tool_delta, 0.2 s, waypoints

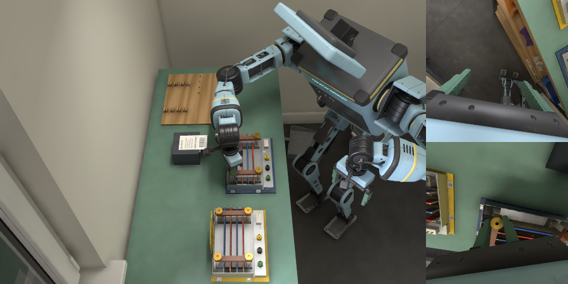R -25 1355 1018, 1 100 0, -40 0 92, 26. L 365 1243 828, 0 100 1, -65 0 76, 110. Base. Camera 1445, -5 76 65, 100 7 0

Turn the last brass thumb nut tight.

R501499497500501552474 L500500500
